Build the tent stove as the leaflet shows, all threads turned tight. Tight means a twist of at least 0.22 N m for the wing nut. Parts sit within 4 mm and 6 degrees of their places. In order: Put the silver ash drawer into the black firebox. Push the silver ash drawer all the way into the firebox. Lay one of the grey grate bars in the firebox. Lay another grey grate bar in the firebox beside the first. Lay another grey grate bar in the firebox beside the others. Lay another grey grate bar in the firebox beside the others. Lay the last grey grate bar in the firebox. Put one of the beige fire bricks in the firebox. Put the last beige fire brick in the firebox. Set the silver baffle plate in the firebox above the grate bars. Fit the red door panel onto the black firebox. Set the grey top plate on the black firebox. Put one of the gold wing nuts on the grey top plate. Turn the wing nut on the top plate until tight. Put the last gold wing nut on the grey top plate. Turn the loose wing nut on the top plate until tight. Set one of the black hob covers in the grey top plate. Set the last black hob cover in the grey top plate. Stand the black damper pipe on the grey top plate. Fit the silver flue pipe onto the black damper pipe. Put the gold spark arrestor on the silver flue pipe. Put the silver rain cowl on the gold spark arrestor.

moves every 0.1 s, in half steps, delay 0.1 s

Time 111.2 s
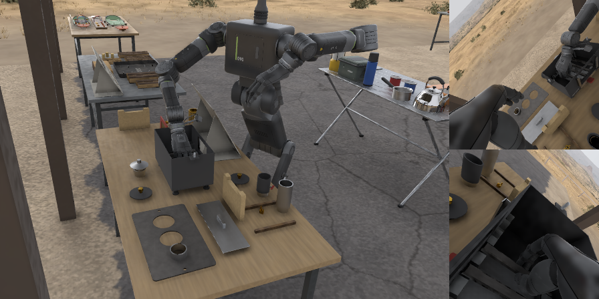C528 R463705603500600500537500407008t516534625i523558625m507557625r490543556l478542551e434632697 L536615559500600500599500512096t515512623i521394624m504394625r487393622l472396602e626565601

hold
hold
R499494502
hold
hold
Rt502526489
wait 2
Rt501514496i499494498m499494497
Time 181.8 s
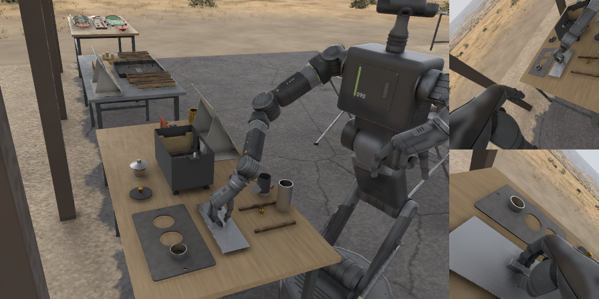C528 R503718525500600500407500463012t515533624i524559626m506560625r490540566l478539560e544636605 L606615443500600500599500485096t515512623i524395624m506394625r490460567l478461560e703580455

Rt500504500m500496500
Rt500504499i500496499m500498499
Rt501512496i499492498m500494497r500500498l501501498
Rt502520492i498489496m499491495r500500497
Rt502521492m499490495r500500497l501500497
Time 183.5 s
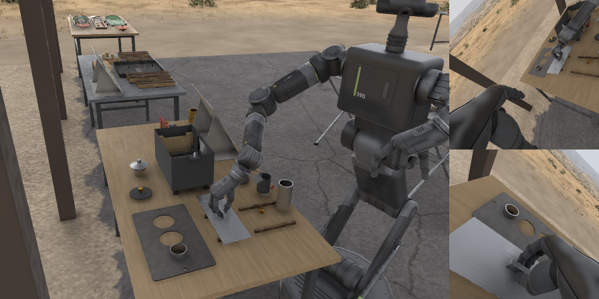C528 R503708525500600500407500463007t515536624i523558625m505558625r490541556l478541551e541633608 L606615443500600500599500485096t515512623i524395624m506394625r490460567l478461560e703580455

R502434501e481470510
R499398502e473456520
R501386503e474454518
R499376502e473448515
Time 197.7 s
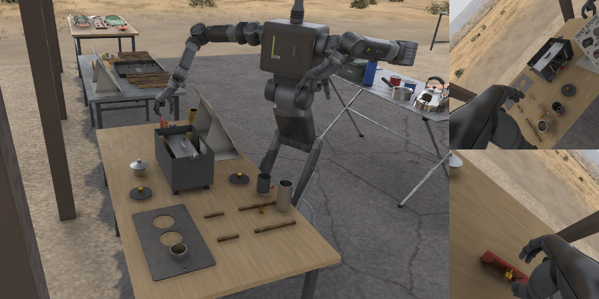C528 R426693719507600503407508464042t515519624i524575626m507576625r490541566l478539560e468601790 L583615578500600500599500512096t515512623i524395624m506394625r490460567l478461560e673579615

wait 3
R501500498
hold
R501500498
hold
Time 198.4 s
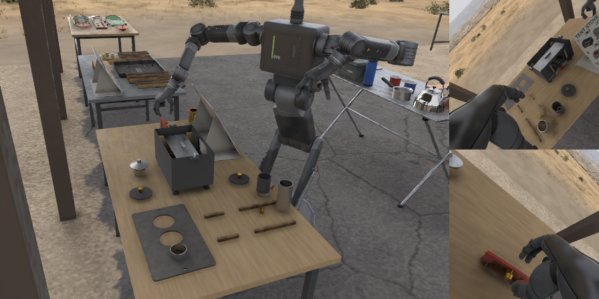C528 R426693718508600503407508464042t515519624i524575626m507576625r490541566l478539560e468602790 L582615578500600500599500512096t515512623i524395624m506394625r490460567l478461560e673579615

hold
R502514501
R503530499501498498500
R503544499
R501544498
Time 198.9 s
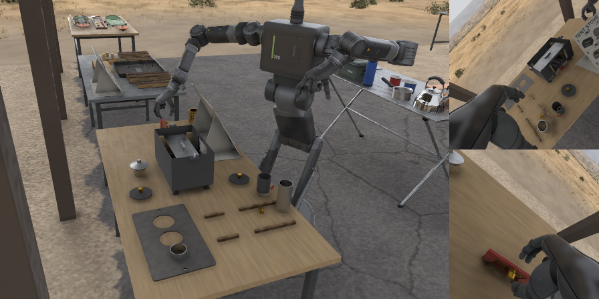C528 R426697718508600503408509463042t515519624i524575626m507576625r490541566l478539560e468603789 L583615578500600500599500512096t515512623i524395624m506394625r490460567l478461560e673579615

R502540501
R500530500
R501518503
hold
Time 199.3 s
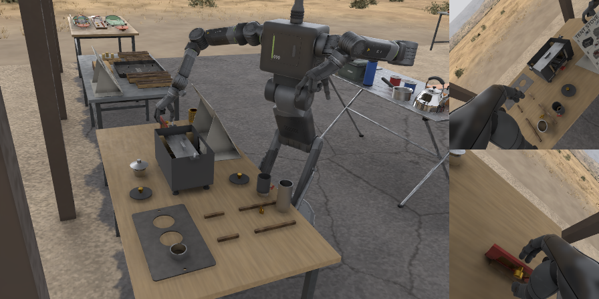C528 R426704718509600504408509463042t515519624i524575626m507576625r490541566l478539560e467607786 L582615578500600500599500512096t515512623i524395624m506394625r490460567l478461560e673579615

R500498500
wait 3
Rt500504500i500497500m500497500
Rt500506500i500494500m500495500
Rt500506500m500495500
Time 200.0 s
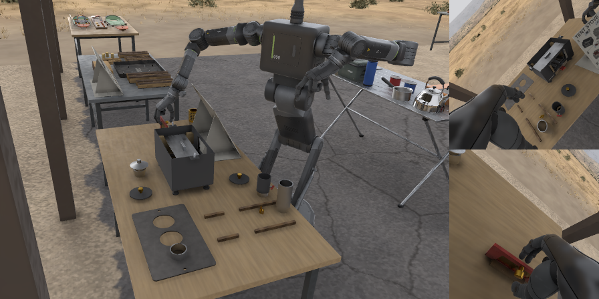C528 R426704718508600504408509463040t515519624i524574626m507575625r490541566l478539560e467608786 L582615578500600500599500512096t515512623i524395624m506394625r490460567l478461560e673579615

Rt500505500i500494500m500495500
Rt500504500i500494500m500495500
Rt500504500i500494500m500495500
Rt500505500i500499500m500495500
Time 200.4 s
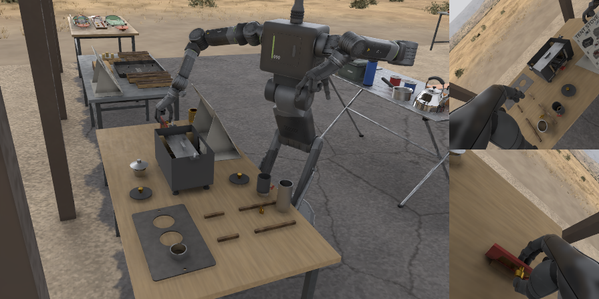C528 R426704718508600504408509463026t515526625i524567626m507568625r490541566l478539560e467608786 L583615578500600500599500512096t515512623i524395624m506394625r490460567l478461560e673579615

Rt500500499m500495500
Rt500506499i499495499m499498499r500500499
Rt501516495i499490497m499494497r500500497l501500498
Rt502526492i498487496m499490495
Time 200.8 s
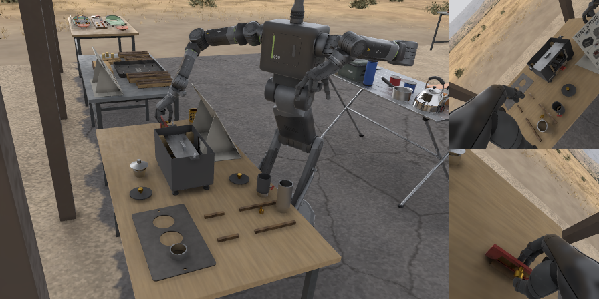C528 R426704718508600504408509463023t515527625i524565626m506565626r490541566l478539560e467608786 L582615578500600500599500512096t515512623i524395624m506394625r490460567l478461560e673579615

Rt503527491i498486496m500489495r500500497l501500497
Rm500488495r500500497
R502496501r500500497l501500498
R502494501i498486495r500500497l500500498
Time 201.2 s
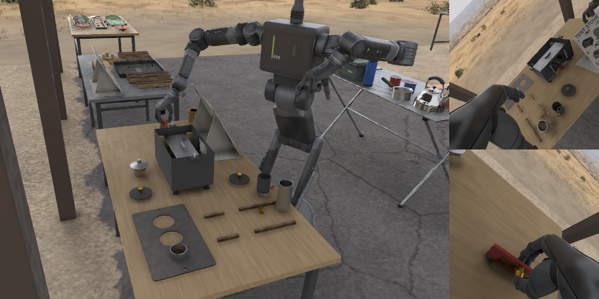C528 R426704718508600503408509463021t515528624i524564626m507564625r490541562l479539556e467608786 L582615578500600500599500512096t515512623i524395624m506394625r490460567l478461560e673579615

R502490501r500500497l500500498
R500486500
R500476500r500501497l500501498
R503468499
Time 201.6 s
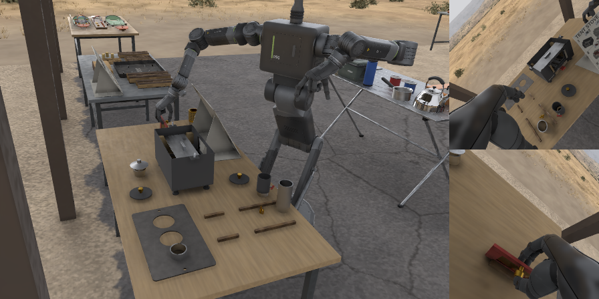C528 R426703718508600504408509463021t515528624i524564626m507564625r490540559l479540554e467607786 L582615578500600500599500512096t515512623i524395624m506394625r490460567l478461560e673579615

R503456499
R502452501r499501499l500501499
R500452500
R502460501
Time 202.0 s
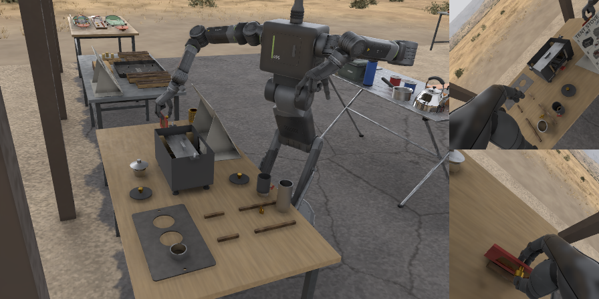C528 R426696718508600504408509463021t515529624i524564626m507565625r490542557l478541552e468604789 L582615578500600500599500512096t515512623i524395624m506394625r490460567l478461560e673579615

R500470500r500501499l500501499
hold
hold
hold
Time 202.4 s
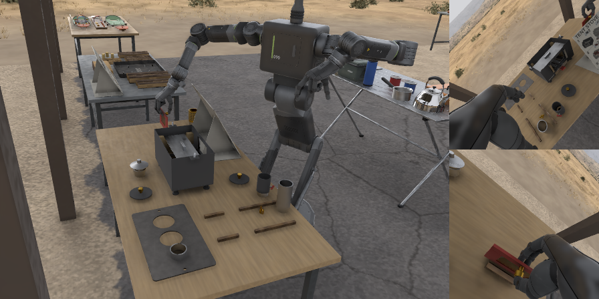C528 R426692718508600504408509463021t515529624i524564626m507565625r490543556l478542551e468601790 L582615578500600500599500512096t515512623i524395624m506394625r490460567l478461560e673579615

R526478476
R554460455
R575444435498500499500
R580440432e489500479
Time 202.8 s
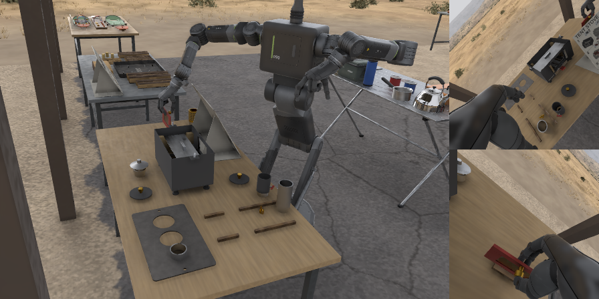C528 R432688713508600504408509463021t515529624i524564626m507565625r490543556l478542551e468601790 L582615578500600500599500512096t515512623i524395624m506394625r490460567l478461560e673579615

R581438429501500498500
R579438428501500498500
R576440426
R574442426
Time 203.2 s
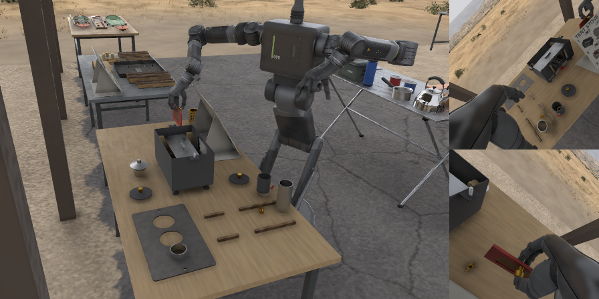C528 R448676699509600503408510463021t515529624i524564626m507565625r490543556l478542551e465603785 L582615578500600500599500512096t515512623i524395624m506394625r490460567l478461560e673579615

R573444421501500498500
R570446420
R566448412e481524400
R563452409e485518389
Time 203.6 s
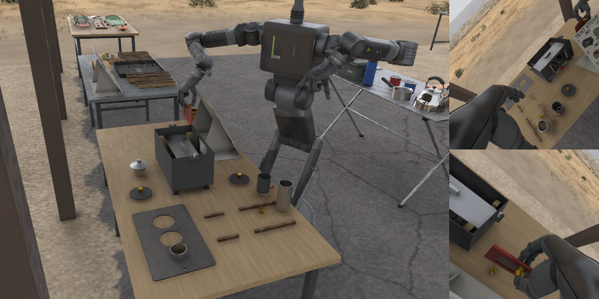C528 R462666684510599504407511464021t515529624i524564626m507565625r490543556l478542551e462608771 L582615578500600500599500512096t515512623i524395624m506394625r490460567l478461560e673579615

R557458404e491518385
R554462401e500516378
R547470396e507512378
R544474393e515506377
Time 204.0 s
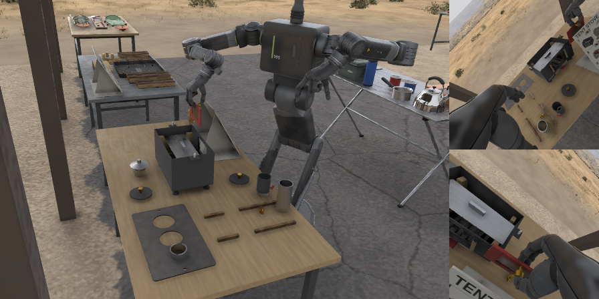C528 R473659665510599504408511463021t515529624i524564626m507565625r490543556l478542551e460612749 L582615577500600500599500512096t515512623i524395624m506394625r490460567l478461560e673579615

R538480390e523502380
R535482389
R530490389498502499500
R527494391
